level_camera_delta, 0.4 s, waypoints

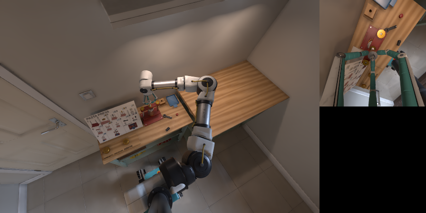R -89 918 557, 0 100 0, 38 0 -92, 27, tips 0 -21 199, 18 11 199, -15 9 198. Camera 1212, 0 87 49, 100 0 0

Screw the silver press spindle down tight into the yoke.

R500501500500623500485t500512497i485490495m511493496
